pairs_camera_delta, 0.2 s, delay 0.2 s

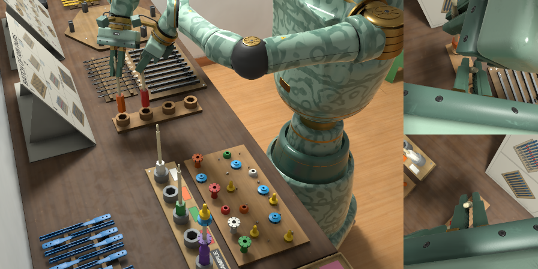R -243 -175 1325, -12 98 16, -98 -15 16, 8. L -175 -196 1346, -54 57 62, 15 -66 74, 8. Base. Camera 1706, 0 -75 -66

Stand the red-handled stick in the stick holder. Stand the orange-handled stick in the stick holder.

R: position x=+29 y=-16 z=-27 rotation rx=+0.0 ry=+10.3 rz=+9.0 grip=-8 | L: position x=+33 y=+19 z=-60 rotation rx=+0.1 ry=-9.8 rz=-9.1 grip=-8 | base forward=+0 left=+0 turn_left=+0.0
